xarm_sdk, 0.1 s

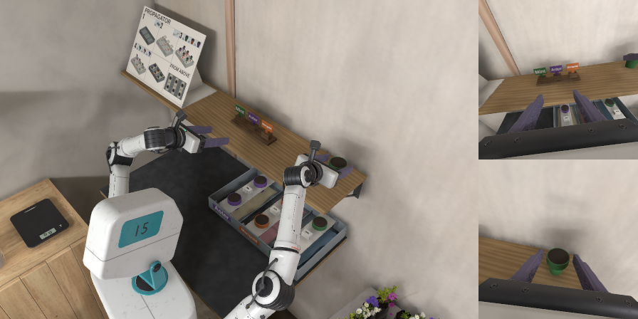R 726 -55 1286, 88 20 -42, 22 -98 0, 76. L 477 273 1304, 89 13 -43, 14 -99 0, 76. Base. Camera -77 -660 2153, 43 61 -66, 82 -57 -1
right.set_servo_cartesian([726.3, -55.4, 1285.9, -179.6, -65.1, 12.2])
right.set_gripper_position(503)
left.set_servo_cartesian([477.5, 272.9, 1304.4, 179.5, -64.3, 8.7])
left.set_gripper_position(507)
base.move(0.0, 0.0, 0.0)

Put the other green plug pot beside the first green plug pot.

right.set_servo_cartesian([726.2, -55.3, 1285.8, -179.5, -65.1, 12.2])
right.set_gripper_position(469)
left.set_servo_cartesian([477.5, 273.1, 1304.3, 179.5, -64.3, 8.7])
